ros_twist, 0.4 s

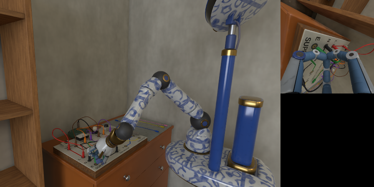R 440 447 982, 72 4 -69, 70 -5 72, 1, tips 0 -10 130, 7 2 133, -9 3 133. Base. Camera -158 940 1439, 55 -81 -18, -82 -57 4

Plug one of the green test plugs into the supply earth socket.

twist: {linear: {x: -0.031, y: 0.005, z: -0.016}, angular: {x: -0.10, y: 0.00, z: 0.02}}
gripper: {position: 0.000}
thumb: {thumb_x: 0.000, thumb_y: 0.013, thumb_z: -0.010}
index: {index_x: -0.017, index_y: -0.010, index_z: -0.015}
middle: {middle_x: 0.017, middle_y: -0.010, middle_z: -0.015}
cmd_vel: {linear: {x: 0.000, y: 0.000}, angular: {z: 0.000}}
